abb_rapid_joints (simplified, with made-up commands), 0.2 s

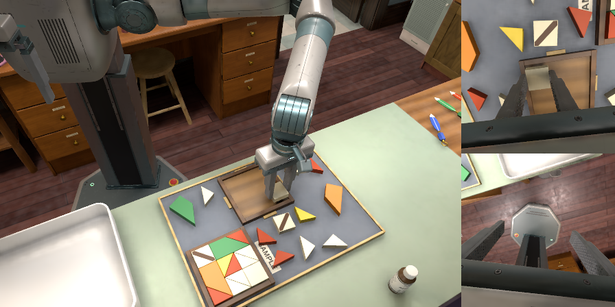R joints 109 11 -72 121 -63 98 -65, 362 23 319, 0 0 -100, 0 -100 0, 128. L joints -11 97 -5 110 91 -73 44, 429 588 53, 0 0 -100, 41 -91 0, 42. Torso joints 724. Base. Camera 923 447 776, -65 3 -76, 4 100 0
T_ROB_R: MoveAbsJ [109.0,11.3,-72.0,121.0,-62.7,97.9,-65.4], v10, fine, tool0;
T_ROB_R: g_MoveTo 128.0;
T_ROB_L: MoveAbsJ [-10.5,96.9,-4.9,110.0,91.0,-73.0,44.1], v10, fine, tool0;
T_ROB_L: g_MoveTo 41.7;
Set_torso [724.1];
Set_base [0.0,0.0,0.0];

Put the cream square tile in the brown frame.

T_ROB_L: MoveAbsJ [-11.1,96.7,-4.4,109.8,90.8,-73.0,44.0], v20, fine, tool0;
T_ROB_L: g_MoveTo 35.8;
Set_base [0.1,0.0,0.0];
